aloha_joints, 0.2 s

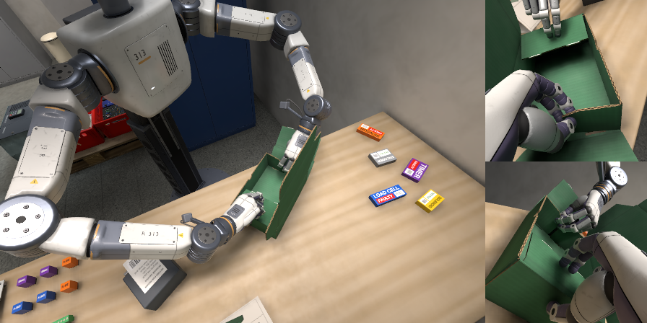R joints 76 53 -108 88 -18 36 66, 529 -157 75, 20 39 -90, -2 92 39, 47, tips 16 16 124, 24 78 125, 6 78 125, -10 40 65, -21 39 59. L joints 74 34 -101 77 -51 49 128, 521 65 58, -29 -13 -95, -22 97 -7, 0, tips 17 -46 121, 23 -57 122, 4 -59 122, -9 -31 79, -19 -32 73. Torso joints 751. Base. Camera 717 -387 726, -39 46 -79, 84 53 -11
[1.299, 0.587, -1.755, 1.346, -0.899, 0.852, 2.241, 0.00, 0.017, -0.046, 0.121, 0.023, -0.057, 0.122, 0.004, -0.059, 0.122, -0.009, -0.031, 0.079, -0.019, -0.032, 0.073, 1.329, 0.932, -1.893, 1.544, -0.320, 0.630, 1.159, 0.49, 0.016, 0.016, 0.124, 0.024, 0.078, 0.125, 0.006, 0.078, 0.125, -0.010, 0.040, 0.065, -0.021, 0.039, 0.059, 0.751, 0.000, 0.000, 0.000]

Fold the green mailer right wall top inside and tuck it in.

[1.290, 0.577, -1.759, 1.322, -0.895, 0.863, 2.238, 0.00, 0.021, -0.069, 0.107, 0.021, -0.046, 0.118, 0.004, -0.049, 0.117, -0.009, -0.032, 0.082, -0.017, -0.033, 0.073, 1.308, 0.970, -1.895, 1.651, -0.383, 0.432, 1.096, 0.29, 0.016, 0.024, 0.124, 0.023, 0.074, 0.126, 0.007, 0.074, 0.125, -0.010, 0.041, 0.063, -0.021, 0.039, 0.057, 0.751, 0.000, 0.000, 0.000]
